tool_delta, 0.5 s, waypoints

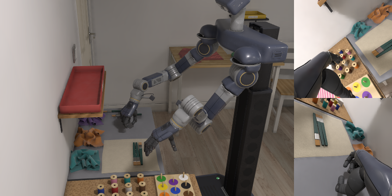R -90 903 1465, -1 100 0, -60 -1 -80, 15, tips 18 26 106, 17 68 108, 7 44 74, -10 40 66, -22 39 59. L 61 760 1052, 0 100 0, 100 0 9, 96, tips 15 12 123, 21 -106 124, 4 -106 125, -13 -107 122, -28 -104 102. Base. Camera 942, 0 44 90, 100 0 0

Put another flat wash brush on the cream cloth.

R382397499501500430501t499499500i500499500m500500500r500500499l500500500 L500500500
